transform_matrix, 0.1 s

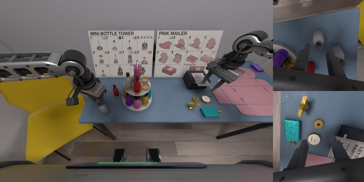R 418 -368 142, 0 0 -100, 89 45 0, 46. L 339 180 119, 0 0 -100, 39 92 0, 35. Base. Head 0 53. Camera 114 0 491, 61 0 -80, 0 -100 0
right matrix: -0.454 0.891 -0.003 0.418 0.891 0.454 0.002 -0.368 0.003 -0.002 -1.000 0.142; gripper: 0.046
left matrix: -0.921 0.391 0.000 0.339 0.391 0.921 -0.001 0.180 0.000 -0.001 -1.000 0.119; gripper: 0.035
base: 0.000 0.000 0.000
head: -0.002 0.919

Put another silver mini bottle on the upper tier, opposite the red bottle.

left matrix: -0.921 0.391 0.000 0.339 0.391 0.921 0.000 0.180 0.000 0.000 -1.000 0.117
